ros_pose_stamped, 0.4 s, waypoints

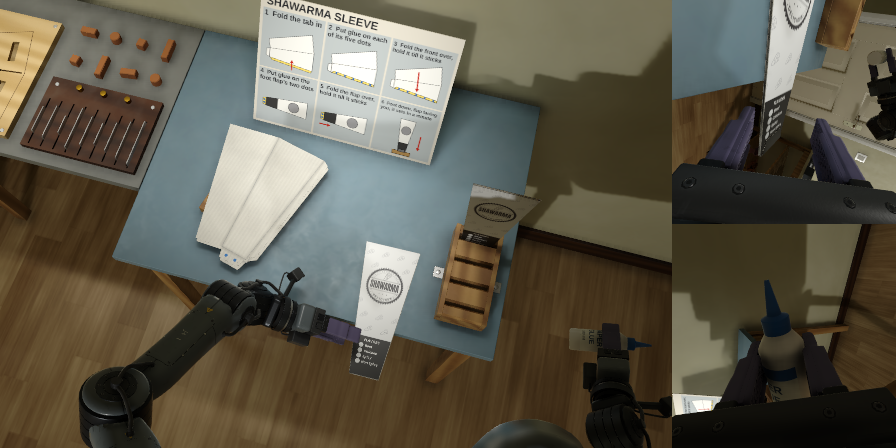R 410 -406 916, 78 -32 -54, -60 -14 -78, 39. L 452 74 815, -24 -87 -42, -11 -41 91, 60. Base. Camera 214 98 2091, 35 -1 -94, -3 -100 0
right_pose: {position: {x: 0.4103, y: -0.4059, z: 0.9156}, orientation: {x: -0.613, y: 0.628, z: -0.441, w: 0.188}}
right_gripper: {position: 0.0388}
left_pose: {position: {x: 0.4522, y: 0.0740, z: 0.8152}, orientation: {x: 0.836, y: -0.115, z: -0.073, w: 0.532}}
left_gripper: {position: 0.0597}
base: {forward: 0.0000, left: 0.0000, turn_left: 0.000}

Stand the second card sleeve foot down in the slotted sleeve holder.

right_pose: {position: {x: 0.4099, y: -0.4056, z: 0.9160}, orientation: {x: -0.613, y: 0.628, z: -0.441, w: 0.188}}
right_gripper: {position: 0.0010}
left_pose: {position: {x: 0.4406, y: 0.0461, z: 0.8026}, orientation: {x: 0.786, y: -0.113, z: -0.085, w: 0.602}}
base: {forward: 0.0001, left: 0.0000, turn_left: 0.000}
